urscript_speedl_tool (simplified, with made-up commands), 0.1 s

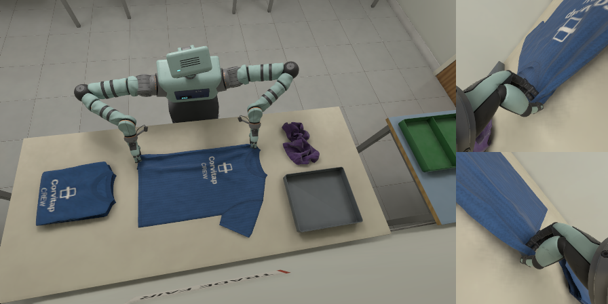R -407 1177 467, 2 100 -9, 15 -9 -98, 18, tips 12 23 105, 18 54 105, 4 54 106. L 211 1177 563, 2 100 -10, -15 10 98, 15, tips 13 -26 104, 18 -53 105, 4 -53 105. Base. Camera 1202, 6 92 40, 100 -6 0

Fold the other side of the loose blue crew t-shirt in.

right: speedl(in_tool([-0.003, -0.008, 0.004, 0.15, 0.03, 0.01]), a=5)
right: rq_move(173)
right: set_thumb([0.007, -0.027, 0.004])
right: set_index([0.001, 0.041, 0.005])
right: set_middle([0.000, 0.047, 0.005])
left: speedl(in_tool([0.001, 0.010, -0.005, -0.09, 0.07, 0.00]), a=5)
left: rq_move(174)
left: set_thumb([0.005, 0.043, 0.003])
left: set_index([0.002, -0.057, 0.001])
left: set_middle([0.000, -0.048, 0.001])
set_base([0.000, 0.000, 0.00])
